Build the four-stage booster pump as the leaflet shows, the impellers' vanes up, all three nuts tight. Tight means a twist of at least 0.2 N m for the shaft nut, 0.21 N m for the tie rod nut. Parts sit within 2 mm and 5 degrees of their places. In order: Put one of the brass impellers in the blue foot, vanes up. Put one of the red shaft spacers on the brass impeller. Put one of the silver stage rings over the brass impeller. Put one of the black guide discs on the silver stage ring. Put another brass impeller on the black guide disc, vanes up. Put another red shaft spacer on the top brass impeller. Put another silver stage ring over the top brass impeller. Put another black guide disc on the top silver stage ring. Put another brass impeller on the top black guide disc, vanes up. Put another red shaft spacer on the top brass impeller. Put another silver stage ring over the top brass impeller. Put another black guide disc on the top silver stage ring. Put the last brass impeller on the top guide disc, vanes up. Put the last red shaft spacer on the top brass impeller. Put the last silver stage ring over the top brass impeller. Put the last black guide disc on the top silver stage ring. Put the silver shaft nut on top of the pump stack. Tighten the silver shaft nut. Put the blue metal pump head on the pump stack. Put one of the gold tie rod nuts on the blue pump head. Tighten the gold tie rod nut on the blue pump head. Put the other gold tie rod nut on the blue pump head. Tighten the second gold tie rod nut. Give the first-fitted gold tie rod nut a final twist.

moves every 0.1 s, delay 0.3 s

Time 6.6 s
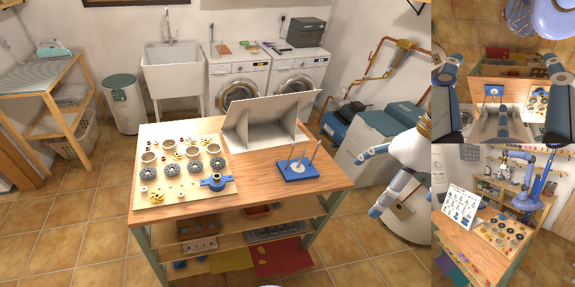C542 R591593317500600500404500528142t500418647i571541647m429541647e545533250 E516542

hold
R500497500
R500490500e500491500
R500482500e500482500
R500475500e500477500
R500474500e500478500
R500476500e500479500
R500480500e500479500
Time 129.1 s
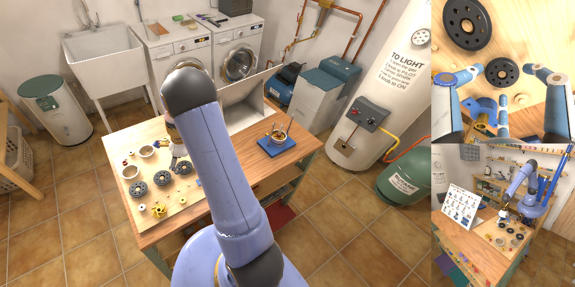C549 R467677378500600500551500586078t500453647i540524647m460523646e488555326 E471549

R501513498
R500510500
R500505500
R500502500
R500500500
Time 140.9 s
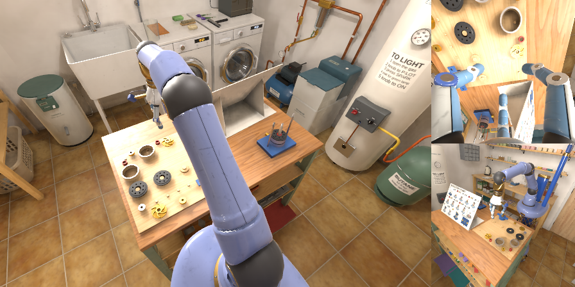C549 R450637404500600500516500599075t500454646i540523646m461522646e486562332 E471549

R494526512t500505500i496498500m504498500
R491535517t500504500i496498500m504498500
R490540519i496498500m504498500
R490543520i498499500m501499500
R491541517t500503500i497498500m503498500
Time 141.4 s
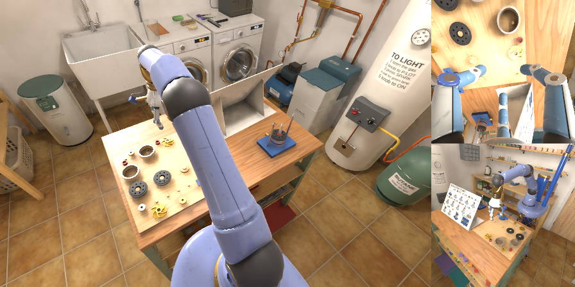C549 R448644407500600499516501599066t500460647i536521647m465521646e483570337 E471549

R493538513t500501500i499500500m500499500
R496534508501501501500
R498532505t500499500m499501500
R499529503
R500526501
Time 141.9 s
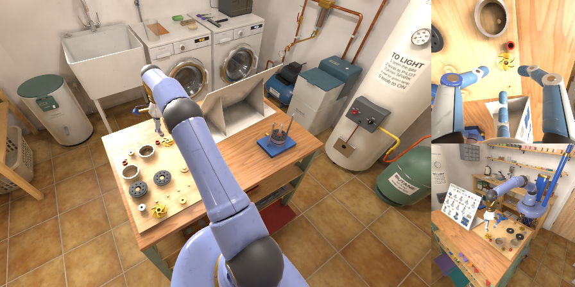C549 R444665415500600499516501599058t500463647i532519647m468518646e479588345 E471549

R500518500
R500508500
hold
hold
hold
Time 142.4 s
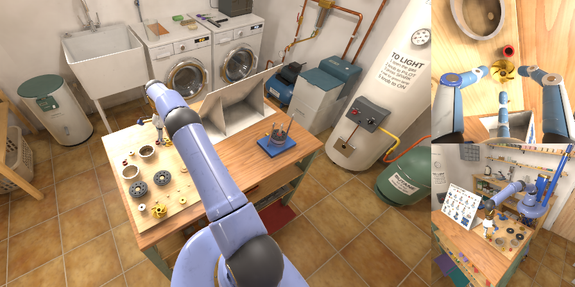C549 R444678416500600499516501599060t500462647i532519647m467519646e479594346 E471549

R501506499
R501511499
R501513499
R500510500
R500506500
hold
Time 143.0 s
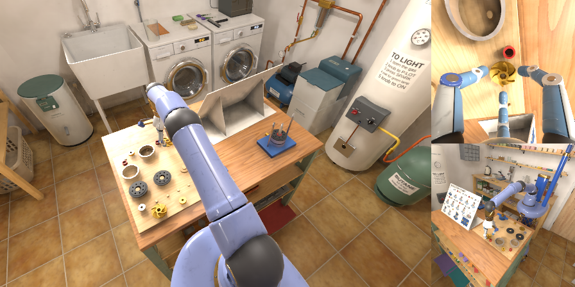C549 R444681416500600500516500599060t500462647i532519647m467519646e479595347 E471549

hold
Rt500503500i498498500m502499500
Rt500505500i496497500m504498500
Rt500505500i496497500
Rt500501500i496498500m504498500
Rt500499500i501500500m504497500
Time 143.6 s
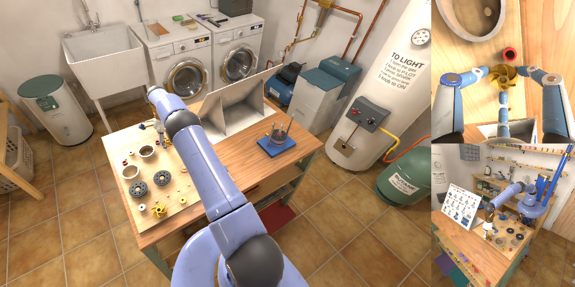C549 R444683416500600500516500599057t500464647i532518647m468519646e478596347 E471549

Rt500503499i497498499m502498499
Rt500508498i492495497m506496498
Ri491495497
Rm506496498
hold
Rm507496498
R500499500i492495498
R500494500
R500487500
R501479499
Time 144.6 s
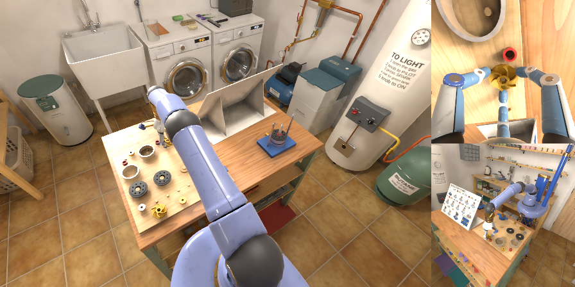C549 R444683416500600500516500599051t500466646i529517646m471517646e478596347 E471549

R503472498
R511463493
R520459486
R530462479
R536469475
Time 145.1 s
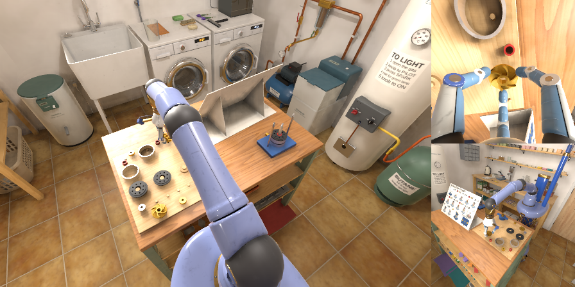C549 R445674416499600500516500599051t500466646i529517646m471517646e479591346 E471549

R540472474
R542473475499500499500
R544475478i493494498m507497498
R547477483499501499500
R550479489499508499500
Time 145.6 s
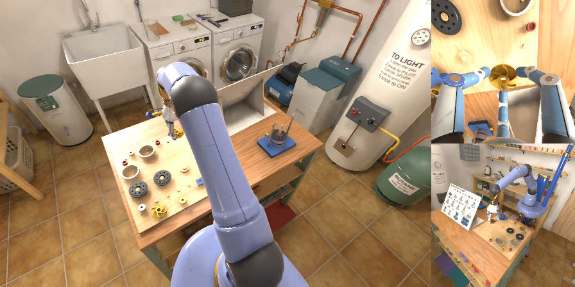C549 R464655403499600500516500599051t500466646i529517646m471517646e491560333 E471549

R552481494499515499500
R552484500499518499500
R552486504499518500500
R553488507500518500500
R554488508500518499500
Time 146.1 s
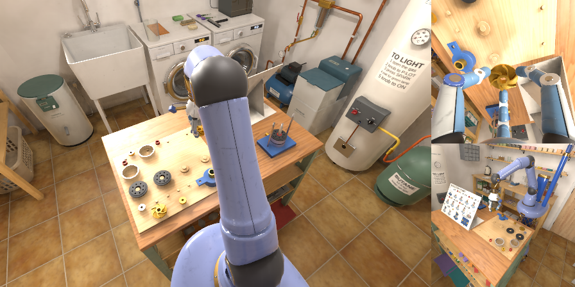C549 R490645398500600500533500594051t500466646i530516647m471517646e502549325 E471549

R553488509499518499500
R552488509500518500500
R553489509500518500500
R553488508500518500500i492496497m506495498
R553489509500517499500
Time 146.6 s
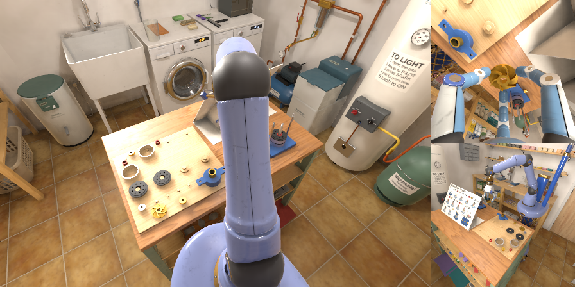C549 R517639402500600500562500578051t500466646i530516647m471517646e511548325 E471549

R552489509500517499500
R552489509500518500500
R553488508500518500500
R553488508500517499500
R551489508500516499500
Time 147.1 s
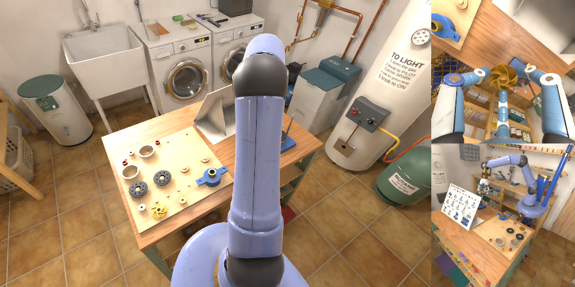C549 R545633406500600500584501554051t500466646i529517646m471517646e520552331 E471549

R541492507500514500500
R531494505501511500500
R517496502
hold
R500499501500500499500
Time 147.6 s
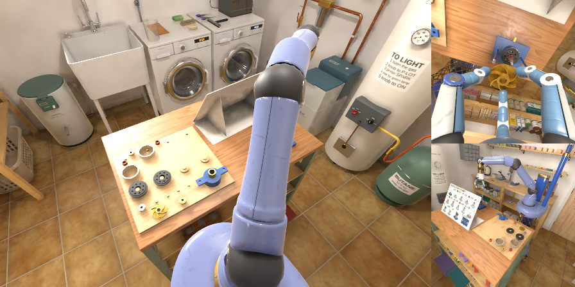C549 R568628410499600499595501530051t500466646i529517646m471516646e531561338 E471549

R499500501
Ri493495498m507497498
R500501500
R503509504500500501500
R505520508500499502500
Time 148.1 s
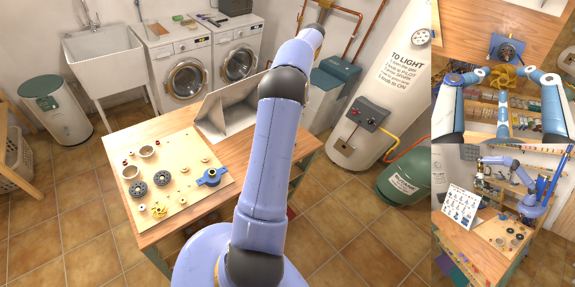C549 R570628410500600500596500529051t500466646i529517646m471517646e532561338 E471549

R505529508
R504532505
R501533502
R500532500
R500526500
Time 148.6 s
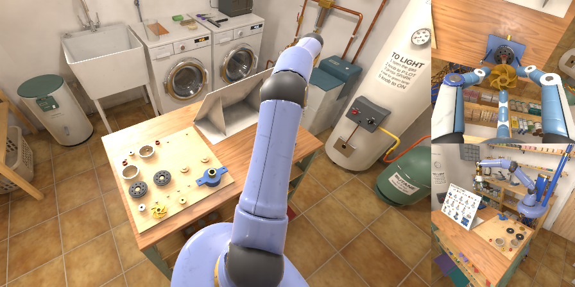C549 R572639413498600499596502530051t500466646i530516646m471517646e535567342 E471549

R500518500
R500514500
R499513499
R499508499
R500502500
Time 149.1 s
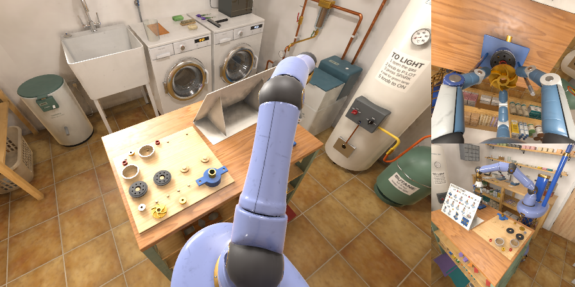C549 R572652413499600500596502529051t500466646i530516646m471517646e535570344 E471549

hold
hold
R500502499501501500500
R499505499501502500500
R499507499
R500508500500501500500
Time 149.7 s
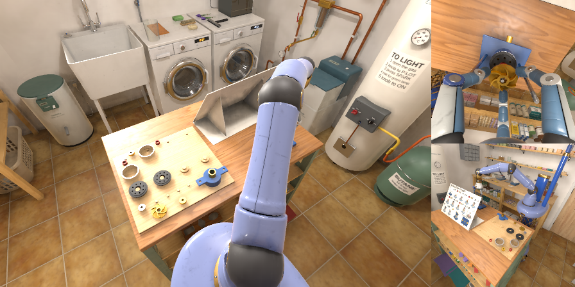C549 R572654413499600500596501529051t500466646i530516646m471517646e534570344 E471549

R500510500
R500513500
R500518500
R500521500
R500518500
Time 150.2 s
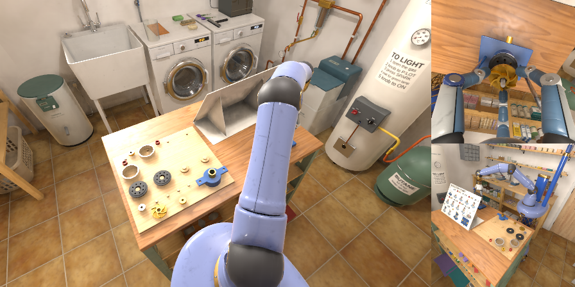C549 R571659413498600500596501527051t500466646i530516646m471517646e534571345 E471549

R500511500
R500505500
hold
Ri493496499m507496498
hold
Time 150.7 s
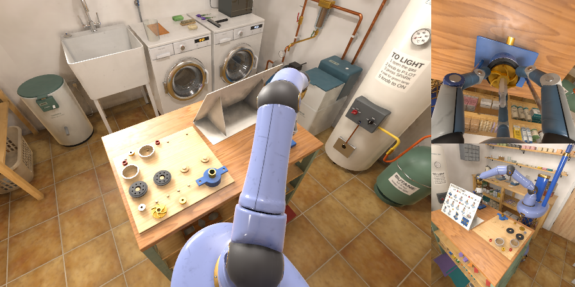C549 R571667413498600500596501527051t500466646i530516646m471517646e535574347 E471549

Rt500505499i494497499m505497499
R500501500t500502500i498499500m502499500
Rt500499500i500500499m499500500
Rt500499500i501500500m499501500
Rt500498500i502501500m498501500
Rt500498500i502501500m498501500
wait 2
R500497500t500499500
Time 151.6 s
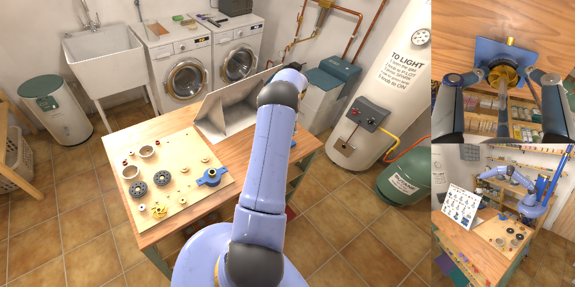C549 R571667413499600501596501527057t500463647i532518646m468518646e535574347 E471549

R500486500
R500471499
R500457499
R500448500
R499444500
R496446498i500501500
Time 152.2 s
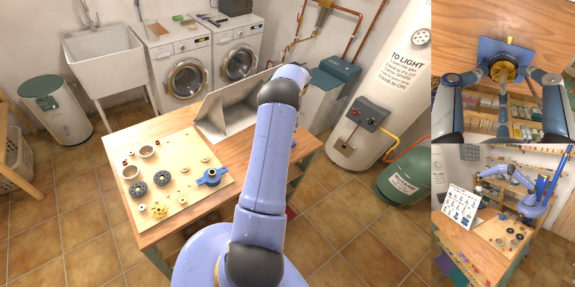C549 R571657413499600501596501527059t500462647i532518646m468519646e534570344 E471549

R482454495
R467465491m499500500
R455480488
R449492486
R446498486
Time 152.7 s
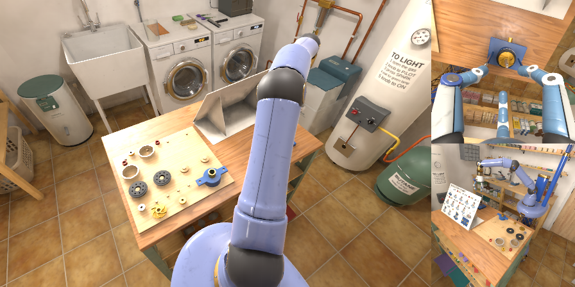C549 R564632411499600501596501527059t500462647i532519646m468519646e529560337 E471549

R445500485
R445500486
R445500487
R445501488
R445501489499499501500
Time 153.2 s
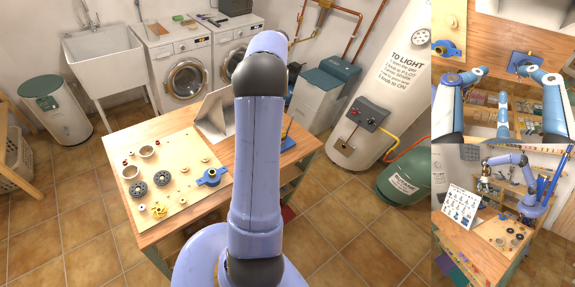C549 R536630404499600501596501527059t500462647i532519646m467519646e515549327 E471549

R445502491499497501500
R445502492499492500500
R445503494500481500500
R446503496500471500500
R446504497500466501500
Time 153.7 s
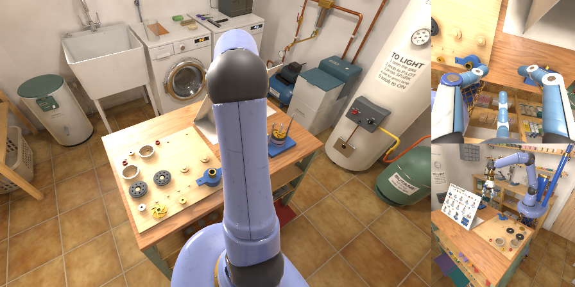C549 R508631399499600501595501532059t500462647i532519646m467519646e505545320 E471549

R446504498500464501500
R446505500500464500500
R446505501500465500500
R445506502500465500500
R446506502501465500500
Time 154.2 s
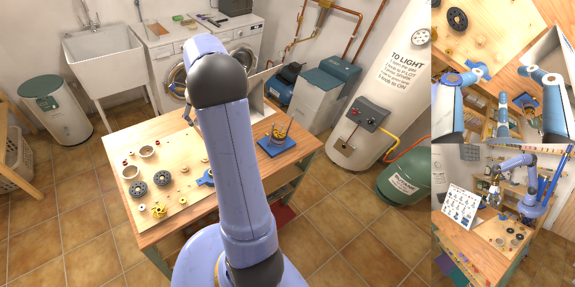C549 R479633398499600500560501580059t500462647i532519646m467519646e498548322 E471549

R446506502501465501500
R448505502501466501500
R456504501501472500500
R468503501501479500500
R483502501500489501500
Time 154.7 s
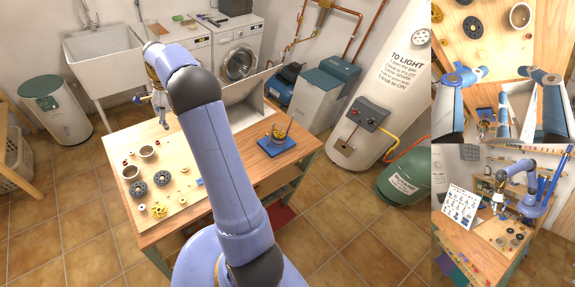C549 R451636399500600499500501600059t500462647i532519646m467519646e488557328 E471549

R495500501500496501500
R500500500
hold
hold
B505500500
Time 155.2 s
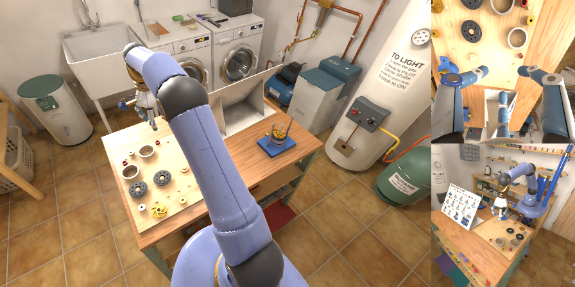C549 R442637399500600500480500598059t500462647i532519646m467519646e484562330 E471549

B510500500
B512500500
B508500500
hold
hold
